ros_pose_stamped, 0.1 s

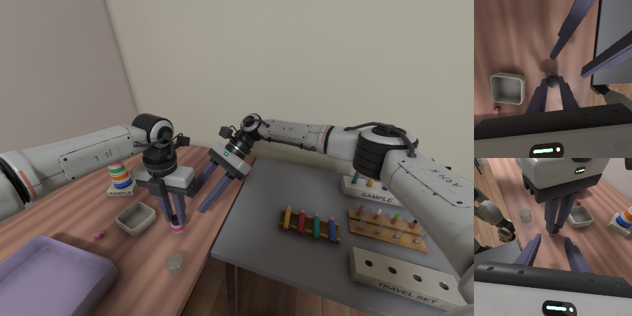R 549 -107 73, -14 75 -65, 98 19 0, 58. L 539 -41 48, 0 0 -100, -65 -76 0, 27. Base. Camera 149 -38 483, 74 -36 -56, -43 -90 0
right_pose: {position: {x: 0.5489, y: -0.1070, z: 0.0733}, orientation: {x: -0.578, y: -0.700, z: -0.270, w: 0.322}}
right_gripper: {position: 0.0577}
left_pose: {position: {x: 0.5386, y: -0.0410, z: 0.0477}, orientation: {x: -0.939, y: 0.344, z: 0.002, w: 0.001}}
left_gripper: {position: 0.0275}
base: {forward: 0.0000, left: 0.0000, turn_left: 0.000}

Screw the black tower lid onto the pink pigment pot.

right_pose: {position: {x: 0.5492, y: -0.1070, z: 0.0731}, orientation: {x: -0.578, y: -0.700, z: -0.269, w: 0.323}}
left_pose: {position: {x: 0.5386, y: -0.0410, z: 0.0467}, orientation: {x: -0.939, y: 0.345, z: 0.002, w: 0.001}}
left_gripper: {position: 0.0398}
